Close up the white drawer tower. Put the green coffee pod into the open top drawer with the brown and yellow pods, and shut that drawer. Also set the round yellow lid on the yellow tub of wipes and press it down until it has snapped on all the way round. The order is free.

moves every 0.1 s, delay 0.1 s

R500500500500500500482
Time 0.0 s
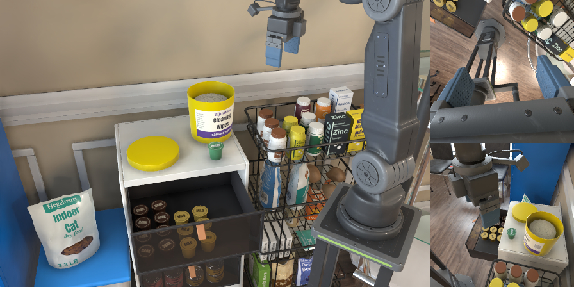C534 R547602501500600500554500584094

R496505500500502500500
R490513499500505500500
R482525498500510500500
R474534498500514500500
R469541497500516500500
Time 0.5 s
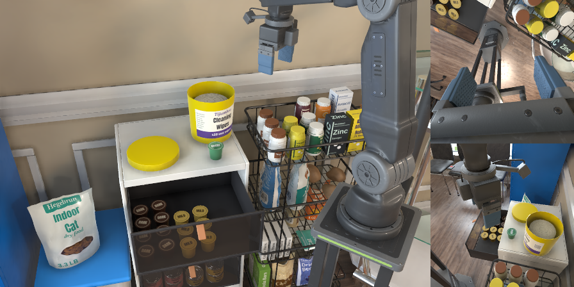C534 R542610501500600500563500578083

R467544497500518500500
R466545497500518501500
R466545497500518501500
R466544497500518500500
R466544498500518500500
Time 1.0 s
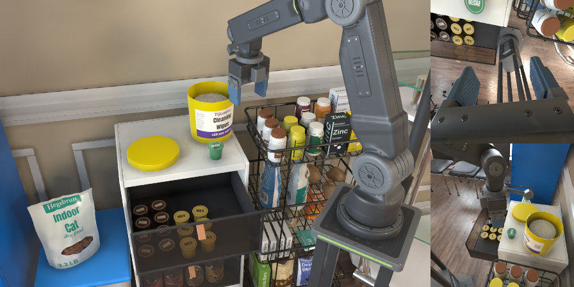C534 R524633499500600500584500554076

R466543500500518501500
R467542502501518501500
R469538505501516500500
R472533508500514500500
R477525509500511501500
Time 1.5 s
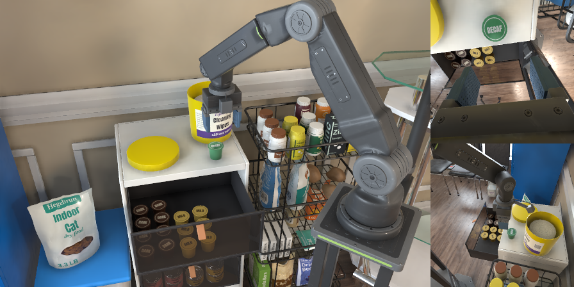C534 R507654501501600500597499526076

R483518508500508501500
R490510506500505501500
hold
hold
hold
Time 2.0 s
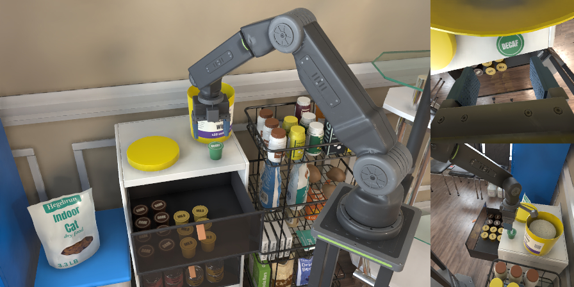C534 R501661504500600500599500515076

hold
R504514504
R508529508
R510538509500500499500
R507538508
R504532505
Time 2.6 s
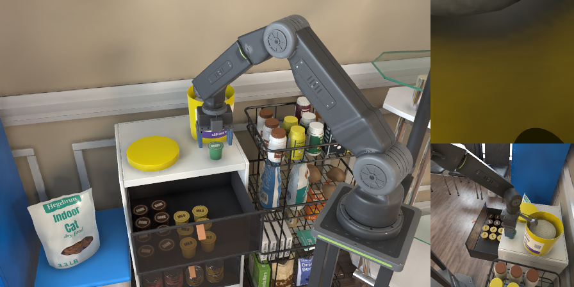C534 R504673506500600500599500515076

R501524503
R500513501
hold
R500500500
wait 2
R500500500500500500467
hold
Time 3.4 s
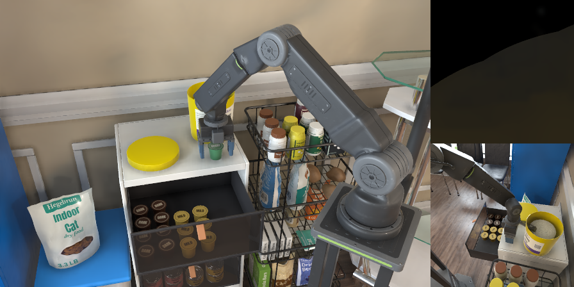C534 R505681508500600500599500515076

hold
hold
hold
hold
hold
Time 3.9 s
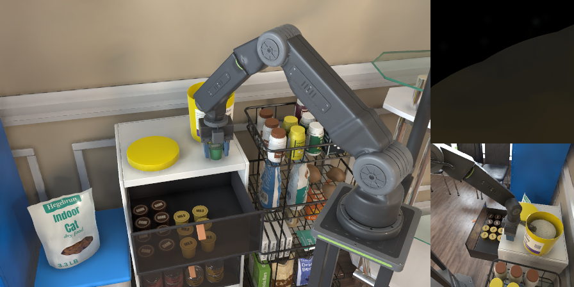C534 R505682508500600500599500515047

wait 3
R501486494500501500500
R503473486500503500500
R506474474501512500500
R509486465500522500500
R508496465500530500500
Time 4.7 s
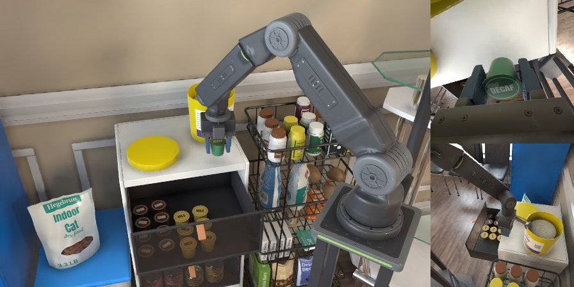C534 R507673500500600501600500503047

R507502471500533500500
R506506475500534500500
R505507477500535501500
R505507477499535500500
R505507477499535500500
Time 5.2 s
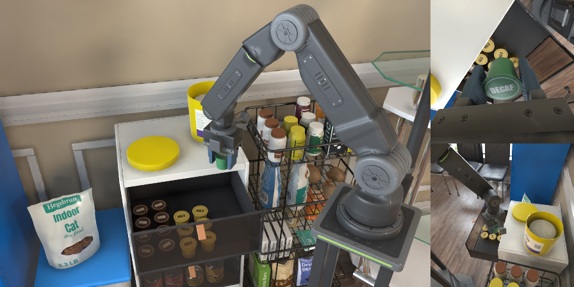C534 R510675485500600501584500446047

R505509477500534500500
R505514478500533500500
R504529483500526500500
R503544489500517500500
R501553495
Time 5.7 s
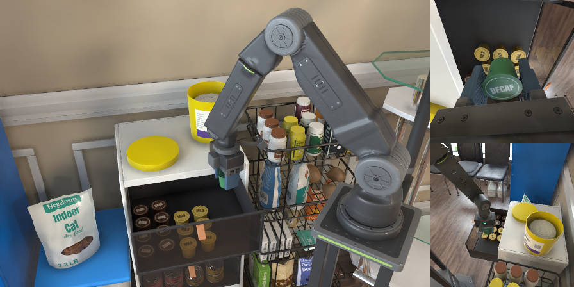C534 R512685475500600500544500410047

R500554499500502501500
R500555500
R500554501
R500548501
R500541500
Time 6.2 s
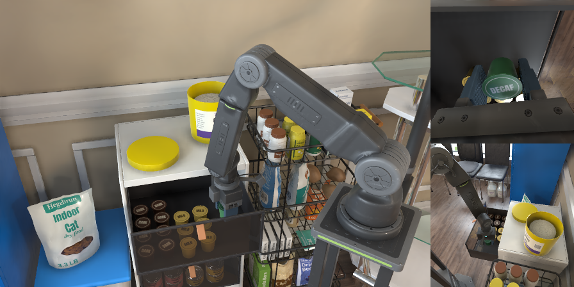C534 R512713474500600500540500409047

R500531500
R500522500
R500512500
hold
hold
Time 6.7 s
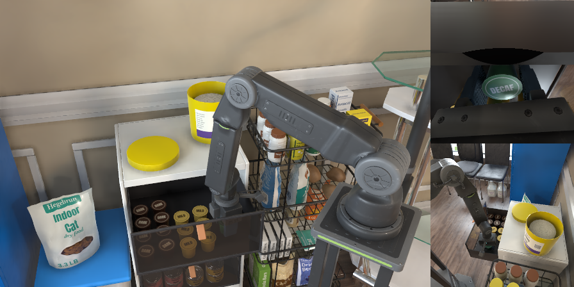C534 R512726474500600500540500409047

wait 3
R500502500
R500504500
R500506500
R500506500
R500500500
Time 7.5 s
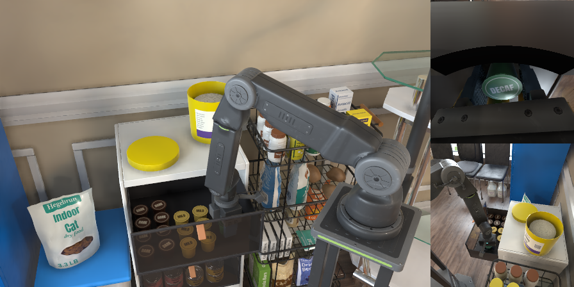C534 R512727474500600500540500408047

hold
hold
hold
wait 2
R500500500500501499512
hold
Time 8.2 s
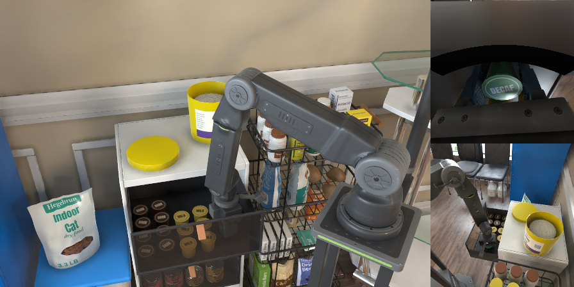C534 R512727474500600500540500409047

R501500500500500500500
hold
R500500500
hold
hold
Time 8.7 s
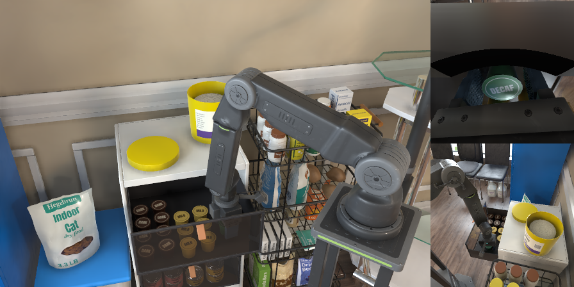C534 R512727474500600500540500408059

hold
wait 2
R500495500
R500483500
R500468500
R500453500
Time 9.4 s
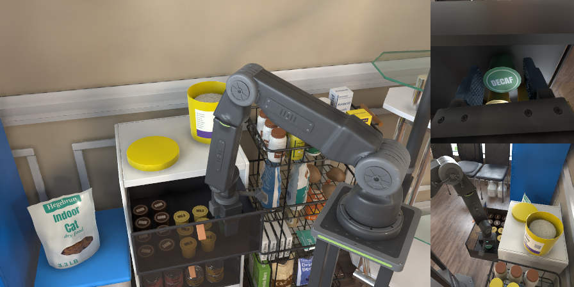C534 R512722474500600500540500408059

R499442500
R499437500
R499437498500498499500
R496439493500494499500
R490448483500486500500
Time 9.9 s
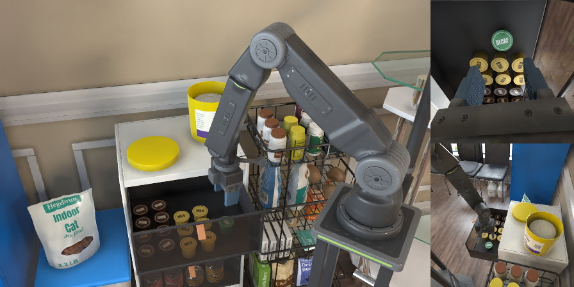C534 R512691474500600501542500409059

R482466468499474500500
R476483458499464499500
R474495453500460499500
R474500452500460500500
R474502452499460500500
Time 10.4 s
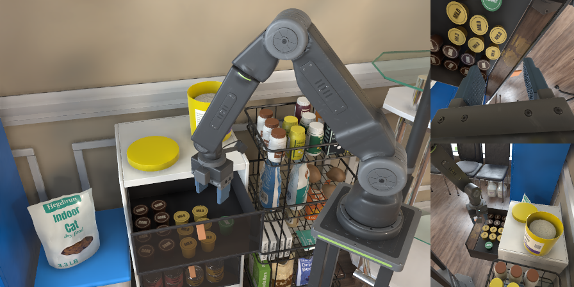C534 R501679455500600501583500444059

R472504453499460500500
R471508454499461500500
R471518459499464500500
R472535470500472500500
R475543486500481500500
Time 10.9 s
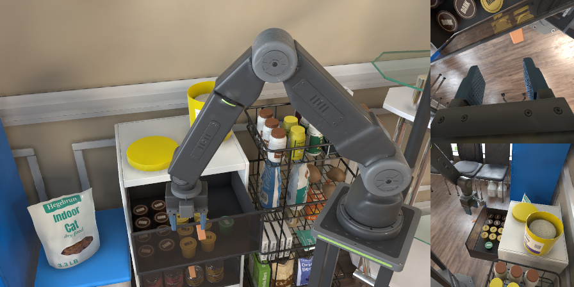C534 R486684432501600500600499509059

R479536506499490500500
R483523523500495501500
R487511535503498502500
R488503542506499502500
R487500550511500503500
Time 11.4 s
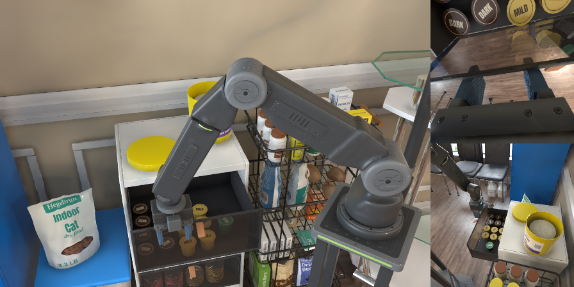C534 R477698440500600503597499524059

R486499554514501504500
R487499555516500504500
R487499552515500504500
R488499545513500504500
R491499536509500503500
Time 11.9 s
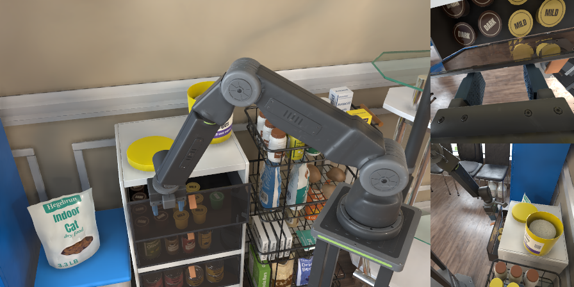C534 R471697468494596527597499523059

R494500527505500501500
R495500519
R497500513
R498500508
R498500505
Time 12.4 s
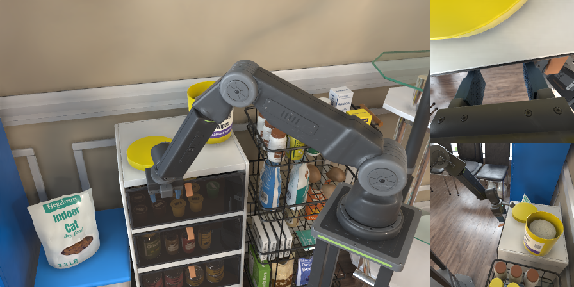C534 R468697479493594533597499523059

R498500504
R499500503
R500500502
R500500502
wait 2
R499499503
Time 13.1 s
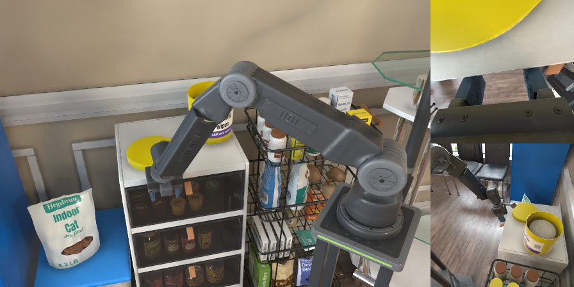C534 R468697480493594533597499524059

hold
hold
R500485497
R501468493
R500455495
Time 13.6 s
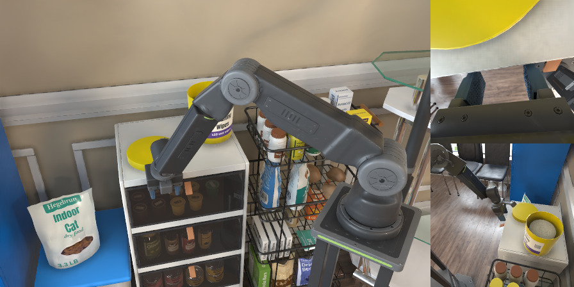C534 R468693479493594533597500523059

R497450503
R493453516
R489462528500500500500
R486480541
R483496547
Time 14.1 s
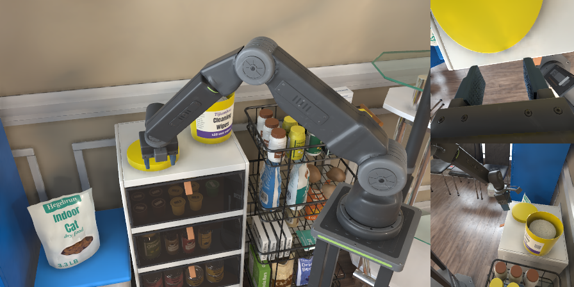C534 R464671487492594533597500523059

R485505546501500501500
R487505540501500501500
R490504530
R493503519
R496501509
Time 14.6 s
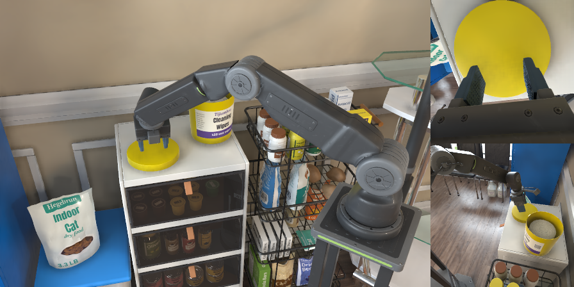C534 R458672507492594533597500523059

hold
R500500500
hold
R500500500
R499503500
R499510501
R500515501
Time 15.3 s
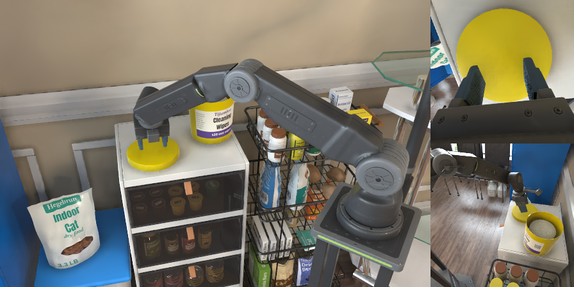C534 R457673509492594534597500523059

R500515500
R501511496
R503506488499499500500
R505506480
R506505475499500500500
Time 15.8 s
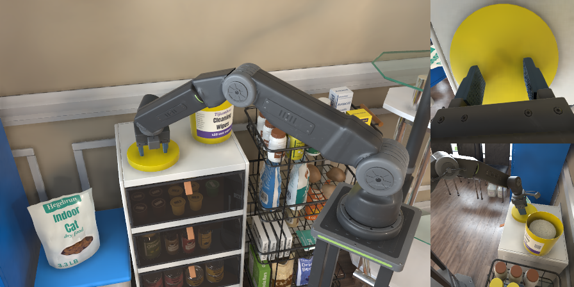C534 R458678507492594534597500524059

R508505474
R507505476
R505501482
R504495490
R503487493501499498500
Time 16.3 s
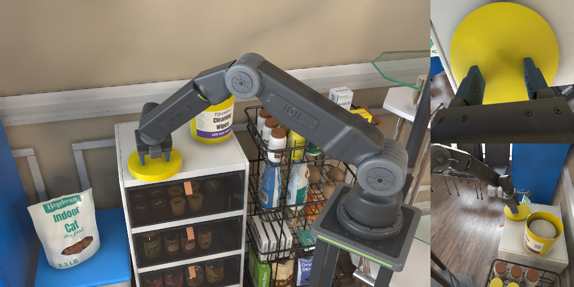C534 R460678496492594533597500524059

R502478491504496496500
R505477485508490489500
R508483478513484481500
R509491473518480475500
R508495474521479473500
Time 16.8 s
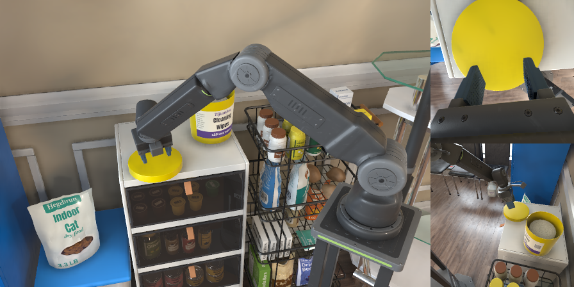C534 R463669489501590543592482536059

R507497477522479474500
R506498479523479475500
R505498479524479477500
R504497479525479478500
R503500479525478479500
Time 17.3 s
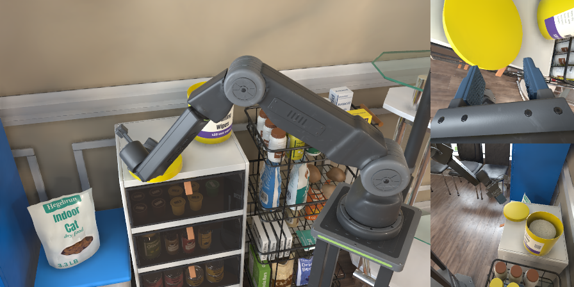C534 R466667477514561578553429546059

R502504480525477480500
R501512483526477481500
R499522489527476482500
R497529498523479486500
R496530509517486492500
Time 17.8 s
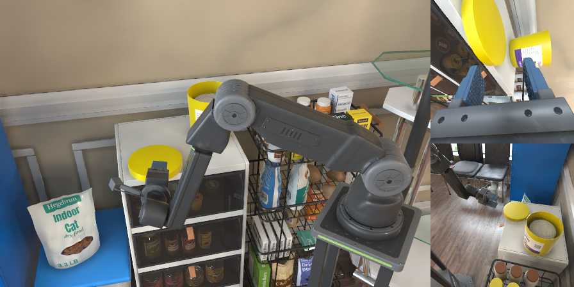C534 R467671467491517598507402517059

R495524516511493497500
R496514517505499500500
R497505512501501502500
R499501506
hold
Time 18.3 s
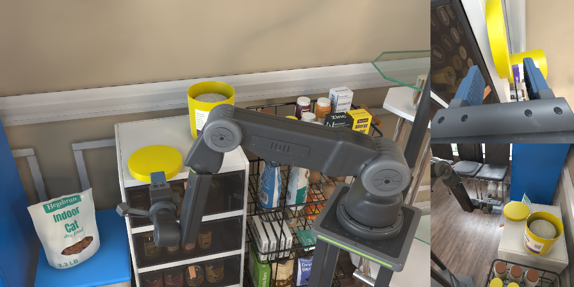C534 R465682473479500598500400500059

hold
hold
R499499505500500500477
R497499510
R497499512500501500500
R498500510
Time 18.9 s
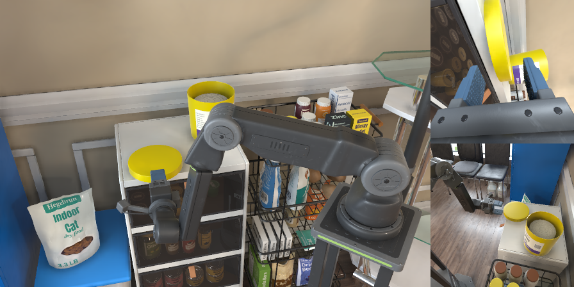C534 R464681476480500598500400500059

hold
hold
hold
hold
hold
hold
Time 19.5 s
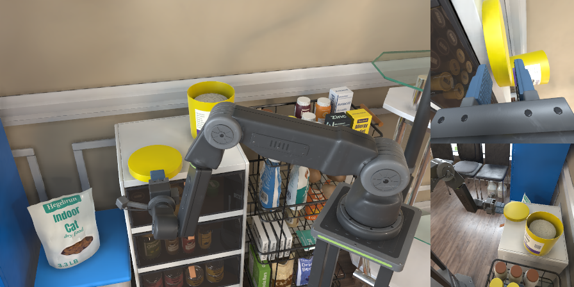C534 R464681478480500598500400500036

R500500500500500500464
hold
hold
hold
hold
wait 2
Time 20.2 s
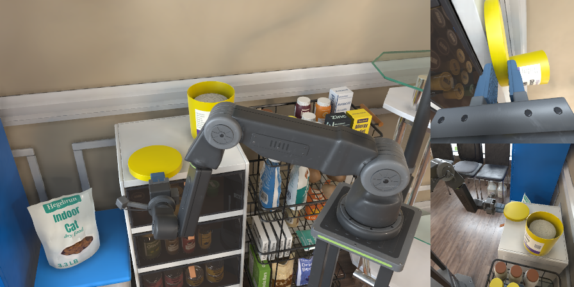C534 R464681478480500598500400500018

hold
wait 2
R500485501
R501469502
R504456506500502500500
R507451510501504499500
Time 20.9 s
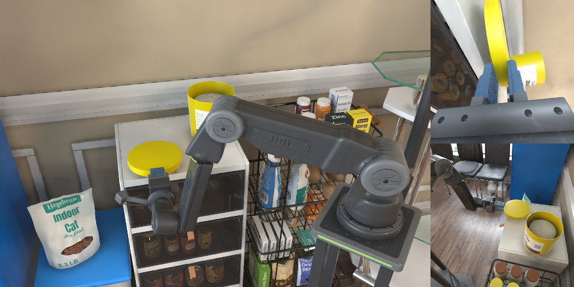C534 R464675479480500598500400500018

R509447512501505500500
R510448513500505500500
R512450517500505500500
R516453521500506500500
R522460528501508500500
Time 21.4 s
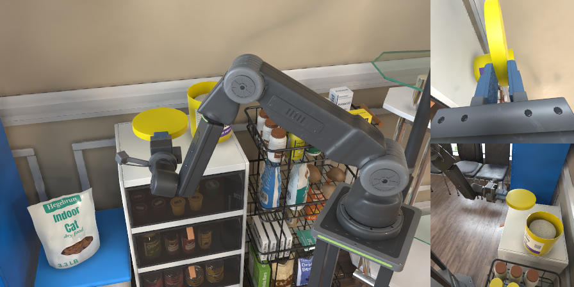C534 R469649485488500599500400500018

R526470535501510500500
R530483541501510500500
R532493543500510500500
R533498544500510500500
R532500543500510500500
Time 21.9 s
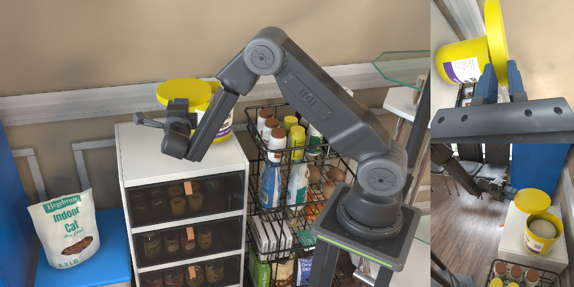C534 R483635504504500600500400500018

R529503538500509500500
R523505530500508500500
R514508519
R507510509501502500500
R502507503
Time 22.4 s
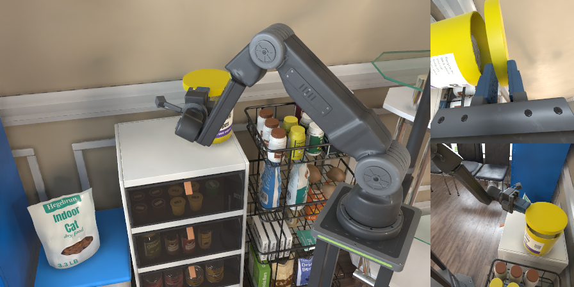C534 R496637521519500598500400500018

R501502501
hold
hold
hold
R500501500
R501504499499500500500
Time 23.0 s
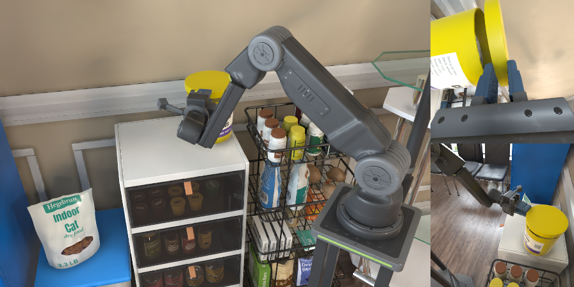C534 R497639522519499598500400499018

R501506499
R500506499
R500506500
R500505500
R500505500
